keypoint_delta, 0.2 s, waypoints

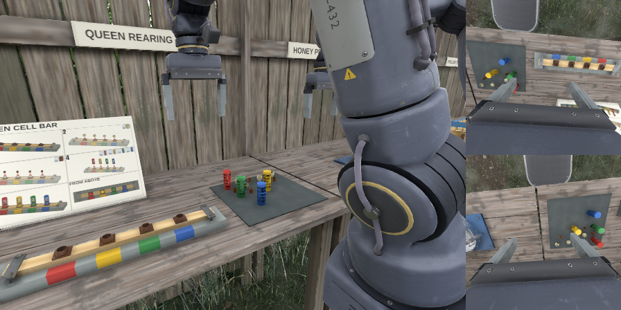R 283 76 712, 0 100 0, -89 0 -46, 110. L -82 47 506, 0 100 0, -88 0 -47, 110. Base. Camera 339, -1 28 96, 100 3 0

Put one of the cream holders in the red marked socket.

R501499499500500500500500500 L501499499 B513493500
